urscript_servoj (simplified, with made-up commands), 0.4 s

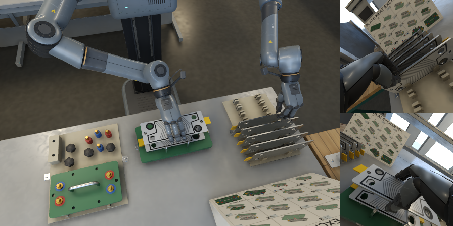R joints 74 43 -98 107 17 -62 115, 598 20 95, 22 16 -96, 98 -2 22, 83, tips 17 -1 124, 28 100 125, 6 97 126, -17 98 121. L joints 23 78 -40 96 52 -35 38, 629 435 88, 11 0 -99, -99 0 -11, 0, tips 17 -40 123, 24 -54 124, 6 -54 124, -14 -43 57. Torso joints 626. Base. Camera 942 -108 803, -50 14 -86, 24 97 2
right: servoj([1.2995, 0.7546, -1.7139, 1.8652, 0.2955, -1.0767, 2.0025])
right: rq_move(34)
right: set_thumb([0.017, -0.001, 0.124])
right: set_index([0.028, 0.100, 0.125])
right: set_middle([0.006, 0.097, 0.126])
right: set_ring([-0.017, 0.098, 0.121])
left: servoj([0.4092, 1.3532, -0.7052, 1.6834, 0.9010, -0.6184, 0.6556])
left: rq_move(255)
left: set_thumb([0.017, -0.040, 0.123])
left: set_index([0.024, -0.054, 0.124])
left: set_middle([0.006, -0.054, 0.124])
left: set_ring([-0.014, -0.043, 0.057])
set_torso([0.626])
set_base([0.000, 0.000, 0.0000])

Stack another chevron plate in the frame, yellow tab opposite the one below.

right: servoj([1.2877, 0.7501, -1.7169, 1.8573, 0.2820, -1.0725, 2.0068])
right: rq_move(73)
right: set_thumb([0.017, 0.012, 0.126])
right: set_index([0.031, 0.097, 0.126])
right: set_middle([0.006, 0.090, 0.126])
right: set_ring([-0.019, 0.094, 0.122])
left: servoj([0.4079, 1.3539, -0.7042, 1.6848, 0.9002, -0.6183, 0.6575])
left: set_thumb([0.022, -0.066, 0.110])
left: set_index([0.023, -0.038, 0.117])
left: set_middle([0.006, -0.042, 0.117])
left: set_ring([-0.013, -0.043, 0.057])
set_base([0.000, 0.000, -0.0002])
